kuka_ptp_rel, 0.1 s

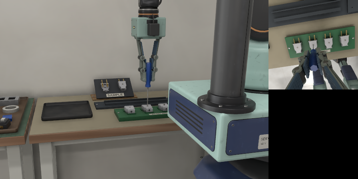R joints -55 27 -46 119 27 45 -14, 423 111 986, 0 -1 -100, 10 -100 1, 16. Torso joints 408. Base. Camera -486 393 1179, 94 -24 -25, -25 -97 1

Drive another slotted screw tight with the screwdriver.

PTP_REL {A1 -1.72, A2 1.30, A3 -2.55, A4 -0.10, A5 2.17, A6 0.95, A7 10.99}
GRIP(0.0)
